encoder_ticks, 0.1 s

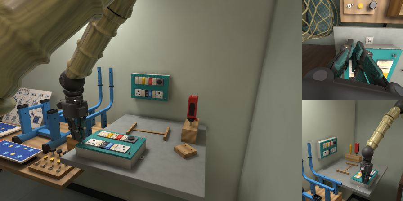R joints 138 20 47 133 -65 -47 0, 487 -15 78, 0 0 -100, 100 -7 0, 8. Torso joints 583. Base. Camera 103 -576 394, 84 48 -25, 50 -87 3
3617,2275,2579,3563,1313,1508,2044,8,583,0,0,2048

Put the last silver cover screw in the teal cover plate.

3614,2270,2574,3565,1306,1516,2051,5,583,0,0,2048
